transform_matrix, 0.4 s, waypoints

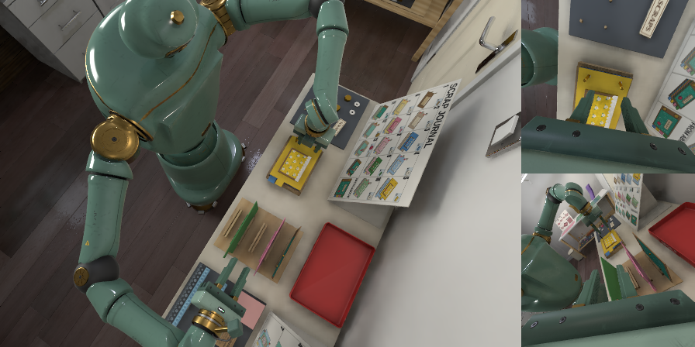R 533 -348 202, -4 92 -39, 90 -14 -42, 30. L 528 82 92, 0 1 -100, 100 -1 0, 48. Base. Camera 577 -314 920, -16 27 -95, 87 50 0
right matrix: 0.442 0.896 -0.044 0.533 0.367 -0.135 0.921 -0.348 0.819 -0.423 -0.388 0.202; gripper: 0.030
left matrix: 0.009 1.000 -0.002 0.528 1.000 -0.009 0.005 0.082 0.005 -0.002 -1.000 0.092; gripper: 0.048
base: 0.000 0.000 0.000

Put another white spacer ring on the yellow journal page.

right matrix: 0.151 0.988 -0.010 0.551 0.463 -0.062 0.884 -0.385 0.873 -0.138 -0.467 0.171
left matrix: 0.009 1.000 -0.002 0.560 1.000 -0.009 0.000 0.179 0.000 -0.002 -1.000 0.084; gripper: 0.026
